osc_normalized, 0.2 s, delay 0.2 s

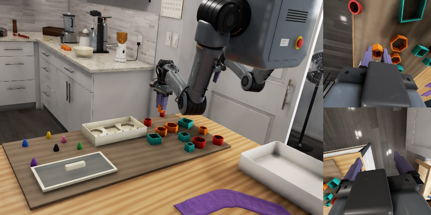R 567 -378 184, 20 -5 -98, 0 -100 5, 94. L 459 82 115, 0 0 -100, -100 -4 0, 29. Base. Camera -602 975 608, 72 -61 -34, -61 -78 11

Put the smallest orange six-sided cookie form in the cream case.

[0.000, 0.000, 0.000, 0.000, 0.000, 0.000, -1.00, 0.027, 0.281, 0.001, 0.009, 0.001, -0.008, 0.47, 0.000, 0.000, 0.000]
